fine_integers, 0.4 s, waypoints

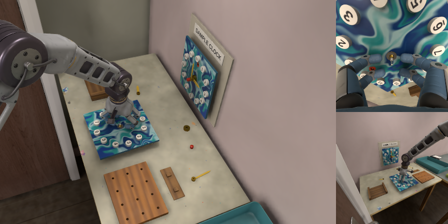R 838 334 836, 8 11 -99, -80 59 0, 35, tips 19 -27 131, 18 24 130, -18 23 131, -18 -23 130. Base. Camera 630 -412 1723, 32 60 -73, 91 -40 7
83767,33359,83552,-13580,26941,1014,3486,1852,-2662,13100,1842,2424,13031,-1842,2316,13103,-1842,-2296,13033,0,0,0

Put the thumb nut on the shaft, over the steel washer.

83768,33359,83652,-13580,26939,1016,3154,1852,-2362,13000,1842,2339,13046,-1842,2339,13096,-1842,-2258,13087,0,5,0
